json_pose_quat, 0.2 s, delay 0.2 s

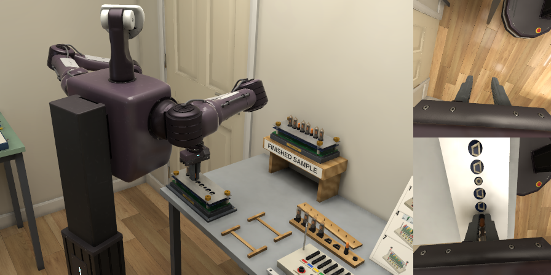R 399 23 883, 0 1 -100, -96 27 0, 10. L 428 393 963, 0 0 -100, -100 -1 0, 36. Base. Camera -716 -944 1741, 70 57 -42, 63 -77 1
{"right": {"position": [0.399, 0.023, 0.883], "rotation": [0.003, -0.606, 0.796, 0.001], "gripper": 0.010}, "left": {"position": [0.428, 0.393, 0.963], "rotation": [0.000, 0.711, -0.703, -0.002], "gripper": 0.036}, "base": [0.000, 0.000, 0.000]}

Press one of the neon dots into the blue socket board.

{"right": {"position": [0.398, 0.022, 0.884], "rotation": [-0.001, -0.606, 0.796, -0.001], "gripper": 0.034}, "left": {"rotation": [0.000, 0.712, -0.703, -0.002]}}
